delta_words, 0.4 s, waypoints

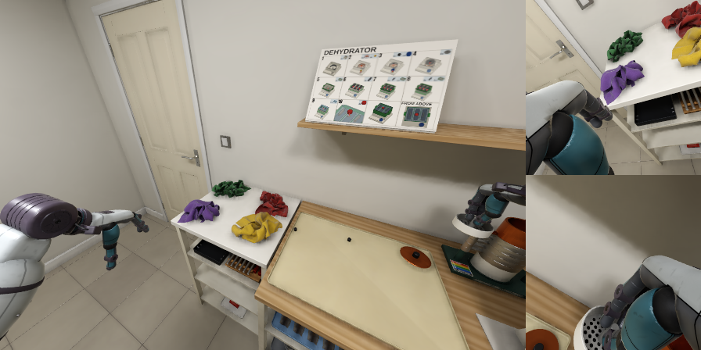R 714 399 448, 5 99 9, 47 -10 88, 3, tips 21 44 153, 34 65 155, 8 69 154. L -443 473 405, 0 100 0, -7 0 -100, 119, tips 21 14 152, 30 -130 154, 6 -130 154. Base. Camera 684, 0 47 88, 100 0 0

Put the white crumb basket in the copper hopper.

R right 102 up 26 near 25 cw 3 close 2t500505499i499498499m501497499 L right 0 tipaway 0 B500500500
